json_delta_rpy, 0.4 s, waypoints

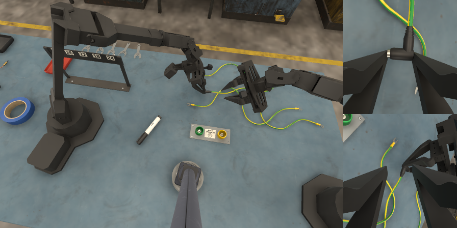R 277 -42 148, 9 65 -75, 50 62 60, 27. L 340 41 46, -16 -44 -88, -93 -24 28, 26. Camera -100 21 648, 43 15 -89, 32 -95 0

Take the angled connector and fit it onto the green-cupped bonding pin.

{"right": {"position": {"x": 8.5, "y": 17.4, "z": -24.9}, "rotation": {"roll": 0.1, "pitch": -0.2, "yaw": -0.3}}, "left": {"position": {"x": -15.7, "y": -2.6, "z": 6.7}, "rotation": {"roll": -4.4, "pitch": 11.2, "yaw": 9.7}, "grip": 0.25}}
